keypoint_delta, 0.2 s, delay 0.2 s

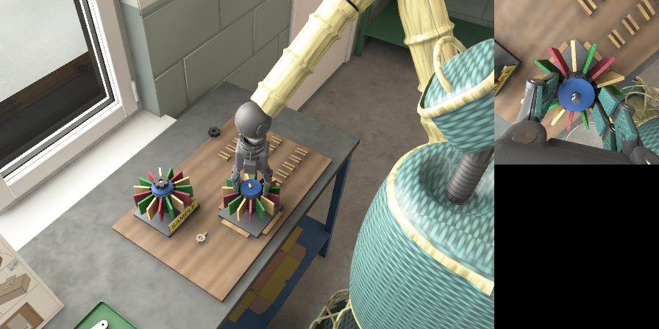R 13 910 785, -1 100 0, 99 1 -14, 68. Camera 1046, 0 73 69, 100 0 0

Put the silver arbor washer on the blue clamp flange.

R500496500504501499495500501
